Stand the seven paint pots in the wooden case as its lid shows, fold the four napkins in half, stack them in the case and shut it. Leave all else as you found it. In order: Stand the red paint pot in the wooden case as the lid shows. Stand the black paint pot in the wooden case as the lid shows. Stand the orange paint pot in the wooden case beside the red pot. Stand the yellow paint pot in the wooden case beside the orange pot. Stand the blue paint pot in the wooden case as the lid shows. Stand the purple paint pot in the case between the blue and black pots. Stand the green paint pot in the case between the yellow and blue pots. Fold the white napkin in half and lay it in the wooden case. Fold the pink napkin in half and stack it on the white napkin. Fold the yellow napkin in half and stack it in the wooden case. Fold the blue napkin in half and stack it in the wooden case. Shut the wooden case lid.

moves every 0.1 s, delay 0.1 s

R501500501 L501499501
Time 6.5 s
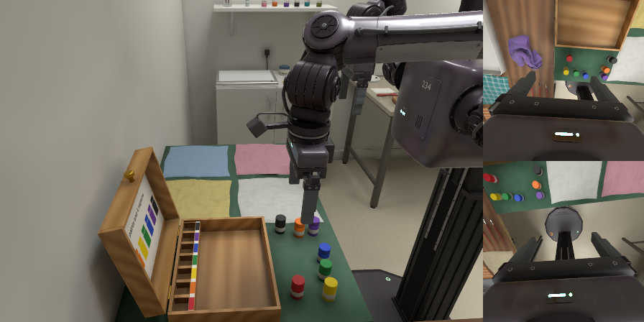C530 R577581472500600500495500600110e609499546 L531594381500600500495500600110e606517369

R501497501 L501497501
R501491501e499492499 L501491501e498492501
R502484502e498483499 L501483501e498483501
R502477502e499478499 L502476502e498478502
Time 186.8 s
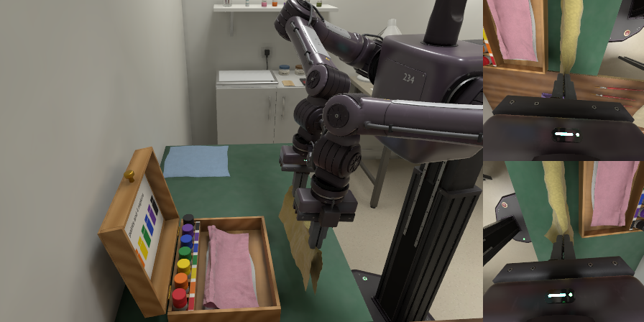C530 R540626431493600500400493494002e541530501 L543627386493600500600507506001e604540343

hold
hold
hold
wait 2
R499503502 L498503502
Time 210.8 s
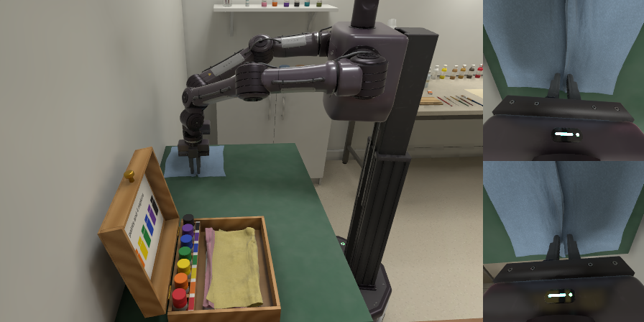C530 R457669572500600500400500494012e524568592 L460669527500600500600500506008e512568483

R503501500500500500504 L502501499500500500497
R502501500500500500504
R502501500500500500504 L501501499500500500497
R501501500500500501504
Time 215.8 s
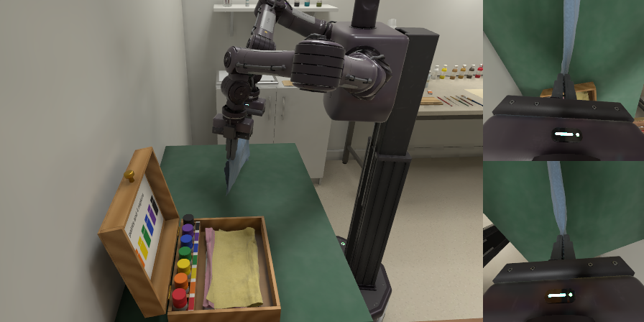C530 R507626522493600502404493525002e530531589 L496626479493600502596507474002e541540419

L502499500
hold
R501499503
hold
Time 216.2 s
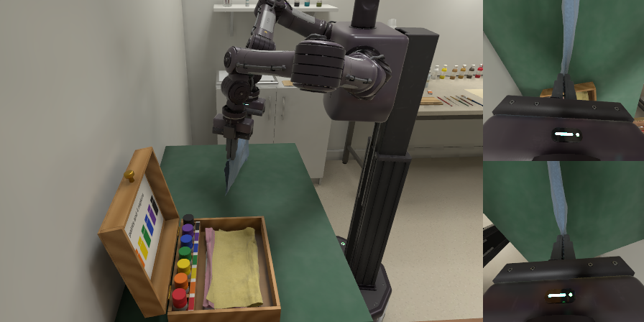C530 R507626522493600502404493525002e530531589 L496626479493600502596507475002e542540419

hold
R502500501
hold
hold
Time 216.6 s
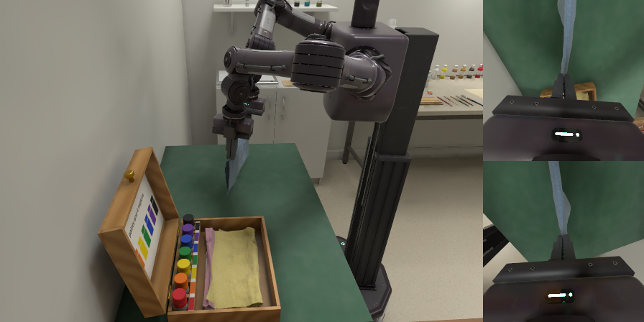C530 R507626523493600502404493525002e530531589 L496626479493600502596507474002e542540419

hold
hold
hold
hold
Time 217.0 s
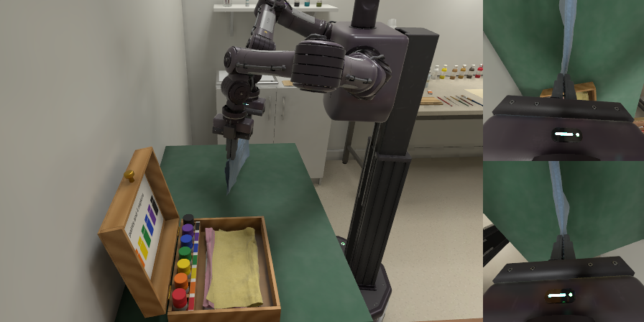C530 R507626523493600502404493525002e530531589 L496626479493600502596507475002e542540419

hold
hold
hold
hold
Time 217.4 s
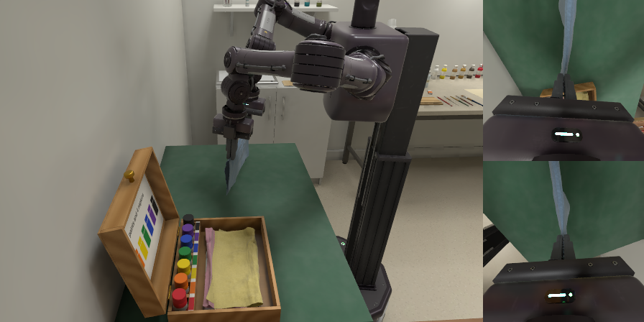C530 R507626523493600502404493525002e530531589 L496626479493600502596507475002e542540419

B500501501
B496509509
B490522522
B484533534
B482537538
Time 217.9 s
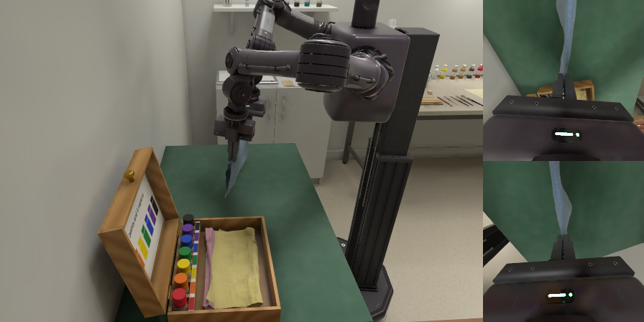C530 R508626517494600501403494523002e529531582 L498626473494600501597506477002e546540413

B484533534
B489522522
B495510509
B497508505
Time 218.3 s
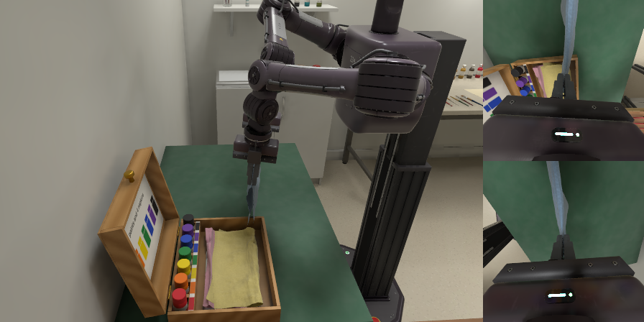C530 R518626488493600502401492512002e530531559 L512626443493600502599508487002e564540392

B495517512
B490530522
B486541529
B484549534
